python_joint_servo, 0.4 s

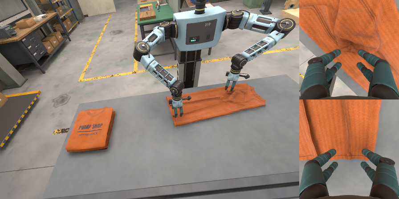R joints 89 44 -120 93 87 -59 47, 475 -229 862, 0 0 -100, 100 6 0, 59, tips 19 -38 131, 19 38 131, -19 38 131, -19 -37 131. L joints 79 60 -112 129 -116 70 41, 323 195 880, 0 0 -100, 83 -56 -1, 39, tips 19 28 131, 19 -27 131, -19 -27 131, -19 28 131. Torso joints 772. Base. Camera 1087 -351 1635, -70 -6 -71, 6 99 -13
right.servo_j([1.549, 0.771, -2.097, 1.623, 1.517, -1.030, 0.815])
right.gripper.move(0.059)
right.move_thumb(0.019, -0.038, 0.131)
right.move_index(0.019, 0.038, 0.131)
right.move_middle(-0.019, 0.038, 0.131)
right.move_ring(-0.019, -0.037, 0.131)
left.servo_j([1.377, 1.042, -1.961, 2.258, -2.021, 1.221, 0.722])
left.gripper.move(0.039)
left.move_thumb(0.019, 0.028, 0.131)
left.move_index(0.019, -0.027, 0.131)
left.move_middle(-0.019, -0.027, 0.131)
left.move_ring(-0.019, 0.028, 0.131)
torso.move(0.772)
base.move(0.000, 0.000, 0.000)

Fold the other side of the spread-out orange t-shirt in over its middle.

right.move_ring(-0.019, -0.038, 0.131)
left.servo_j([1.368, 1.026, -1.967, 2.249, -2.036, 1.211, 0.698])
left.move_index(0.019, -0.028, 0.131)
left.move_middle(-0.019, -0.028, 0.131)
left.move_ring(-0.019, 0.027, 0.131)
